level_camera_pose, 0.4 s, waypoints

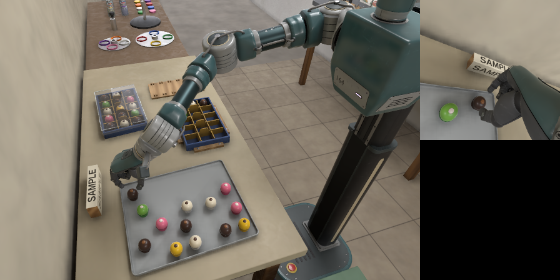R -226 645 500, -2 100 0, -100 -2 10, 21, tips 15 21 124, 15 72 126, 7 43 74, -10 41 66, -21 39 60. Base. Camera 1559, 0 68 73, 100 0 0
R443661375498600500400498510021t500500500i500500500m500500500r500500500l500500500 B500500500

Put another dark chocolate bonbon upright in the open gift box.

R443666375498600500400498510021m500500499
